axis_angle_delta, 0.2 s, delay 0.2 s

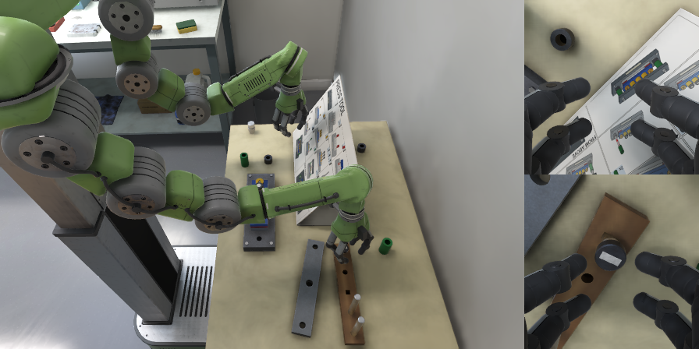R 598 -131 67, 8 -15 -98, 87 50 -1, 36, tips 18 -26 147, 18 26 147, -18 26 147, -18 -26 146. L 451 278 149, 0 0 -100, 75 66 0, 33, tips 19 25 147, 18 -24 146, -18 -24 147, -18 24 146. Base. Camera 413 -567 927, -5 64 -77, 100 2 -5

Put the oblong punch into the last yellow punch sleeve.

right position: 0.0 0.0 -0.9; rotation: 0.39 -0.92 -0.02 0.1; gripper: 3.7; thumb: 0.0 0.0 0.0; index: 0.0 0.1 0.0; middle: 0.0 0.0 0.0; ring: 0.0 0.0 0.0
left position: 0.0 0.0 0.0; gripper: 3.3; index: 0.0 0.0 0.0; middle: 0.0 0.0 -0.1; ring: 0.0 0.0 0.0
base: 0.0 0.0 0.0
